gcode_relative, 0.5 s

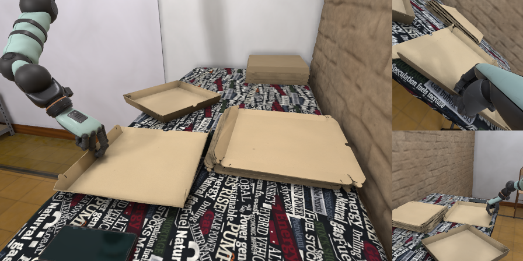R 270 -271 19, -4 -1 -100, 100 6 -4, 0, tips 16 46 119, 22 59 124, 5 59 123, -12 42 56, -28 40 51. Base. Camera 707 -755 392, -24 85 -48, 97 25 -3

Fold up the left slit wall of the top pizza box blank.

G91 G1 X4.8 Y-0.6 Z0.7 A-0.3 B5.1 C0.3 S0.0
M100 (thumb) -0.2 3.3 -1.6
M100 (index) -0.2 -1.7 -1.2
M100 (middle) 0.0 -2.5 -0.4
